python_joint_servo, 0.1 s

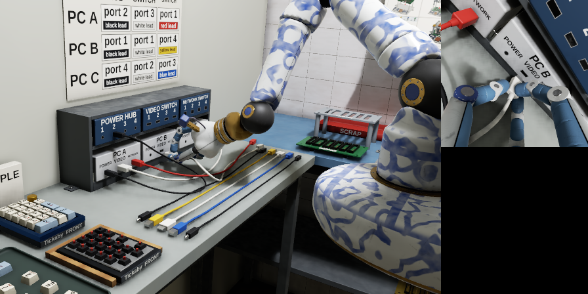R joints 29 52 35 129 8 -55 38, 608 25 39, 86 4 -51, 22 -93 30, 12, tips 0 -17 146, 8 4 141, -10 12 146. Torso joints 511. Base. Camera -35 862 383, 50 -82 -29, -84 -54 6
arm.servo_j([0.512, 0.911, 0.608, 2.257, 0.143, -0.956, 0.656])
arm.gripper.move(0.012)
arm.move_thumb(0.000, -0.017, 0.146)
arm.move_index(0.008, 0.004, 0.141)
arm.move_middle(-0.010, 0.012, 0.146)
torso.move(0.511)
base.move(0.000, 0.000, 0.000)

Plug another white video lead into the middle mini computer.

arm.servo_j([0.517, 0.938, 0.604, 2.260, 0.101, -1.011, 0.668])
arm.gripper.move(0.000)
arm.move_thumb(0.000, -0.003, 0.139)
arm.move_index(0.004, 0.003, 0.139)
arm.move_middle(0.003, -0.004, 0.135)
